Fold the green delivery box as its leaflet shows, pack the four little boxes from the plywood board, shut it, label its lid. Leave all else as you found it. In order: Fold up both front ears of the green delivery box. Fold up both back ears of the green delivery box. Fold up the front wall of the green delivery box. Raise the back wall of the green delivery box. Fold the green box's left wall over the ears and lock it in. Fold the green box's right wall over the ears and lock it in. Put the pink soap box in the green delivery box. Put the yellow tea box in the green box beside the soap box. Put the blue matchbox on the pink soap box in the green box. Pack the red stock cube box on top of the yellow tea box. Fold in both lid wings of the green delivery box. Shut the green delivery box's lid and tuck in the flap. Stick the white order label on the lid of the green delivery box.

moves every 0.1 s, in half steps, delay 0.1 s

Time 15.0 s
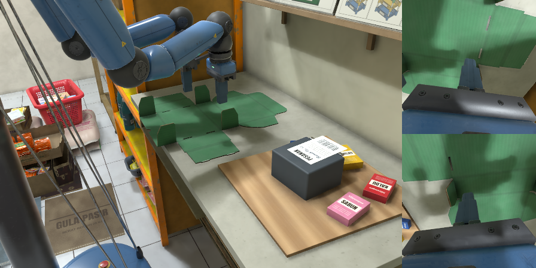C529 R510616506500600500449500586000e455564448 L479615531501600502468499595000e400568518

R488514508500442500500 L446506481513548496500
R491512507500440500500 L456506482515554494500
R491514507500440500500 L459504481515554494500
R491514505500440500500 L461506479515554494500
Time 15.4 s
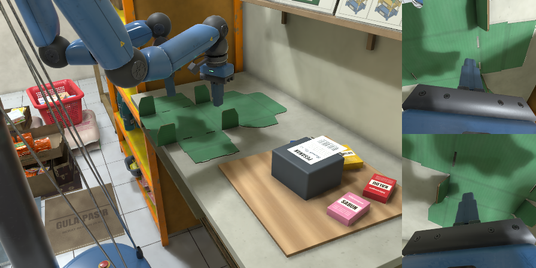C529 R508619508500600500416500554000e454564448 L468616527508599511506489599000e384571515

R489512504500440500540 L461508477515556492500
R489512504500442500540 L464510476515556492500
R489512504500442500540 L466512472515554494540
R491512505500440500540 L469514468513554494500
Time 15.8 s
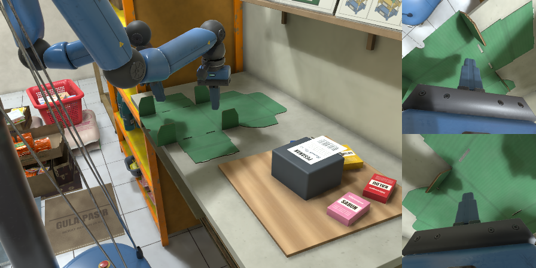C529 R505622509500600500401500512000e453564448 L460619521519597517546476586000e370571515

R491514505500440500540 L471514467514554492500
R489514504500440500540 L473516465515554492500
R489512504500444500540 L473516465515556492500
R493506503500466500539 L473516465513556494500
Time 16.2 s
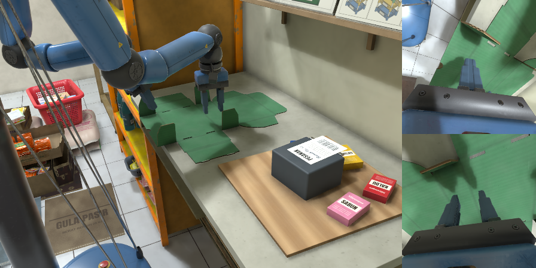C529 R503625510500600500406500467054e452564448 L454622513531593518575464556000e357569519

R498502500 L475516465513550494500
L485510479509530495500
L495504493
hold
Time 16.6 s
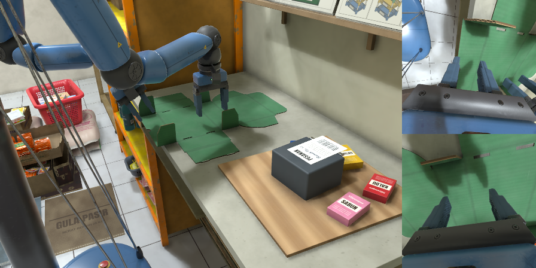C529 R503625510500600500407500463078e452565448 L450624509538591515585459534040e351567523

hold
hold
hold
hold
hold
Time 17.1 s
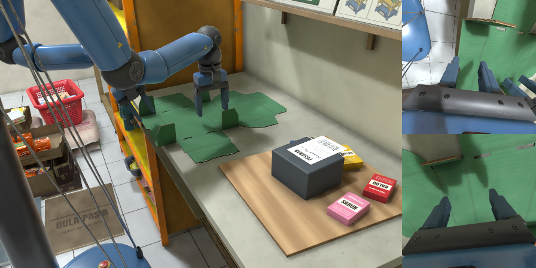C529 R503625510500600500407500463078e452565448 L450624509538591515585459534040e351567522

R500498500 L500498500
L498498500
L498498500
hold
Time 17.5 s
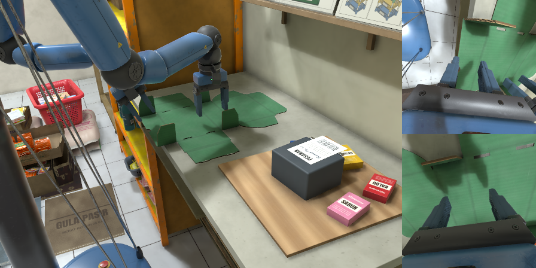C529 R503625510500600500407500463078e452565448 L450624509538591515585459534040e351567523

hold
R498522500 L500524502
R500546500 L500546502
R500546500 L500546502
R500532502 L502532500
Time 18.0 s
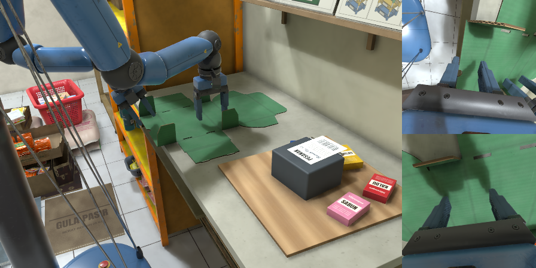C529 R503632510500600500407500463078e452564448 L450630509538591515585459534040e352567522

R500516502 L511516504
R500512500 L521504510
L517500509
L508498503500500502500
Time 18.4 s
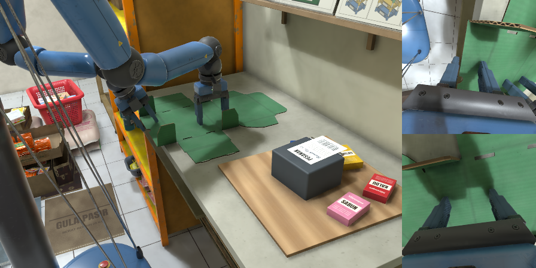C529 R503633510500600500407500463078e453564449 L452633510538591515585459534040e354568521

L508488503497500508500
L510476504494500513500
L513470504490500521500
L517468505489500527500
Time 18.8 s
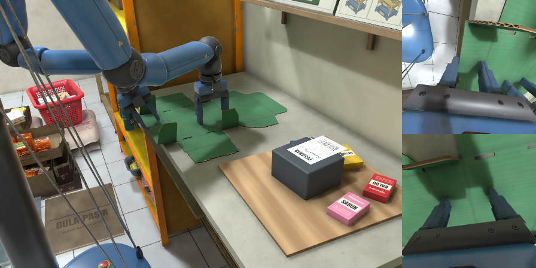C529 R503633510500600500407500463078e453564449 L453631510530595512588468535040e359569518

L521468506489500527500
L525472506487500526500
L529476507488500524500
L533478510490500523500
